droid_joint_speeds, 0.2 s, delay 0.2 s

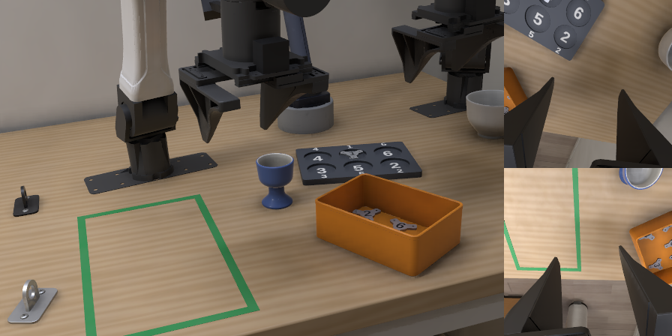R joints 9 14 83 86 91 4, 334 -255 950, -5 -2 -100, -9 100 -2, 69. L joints 44 20 75 89 90 44, 266 62 949, -5 4 -100, -1 100 4, 75. Camera 945 -476 1178, -86 33 -40, 39 92 -7

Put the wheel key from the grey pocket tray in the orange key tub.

[0.77, -0.47, 0.49, -0.26, 0.17, 0.80, 0.41, -0.52, -0.51, 0.50, -0.05, 0.00, -0.41, 0.00]
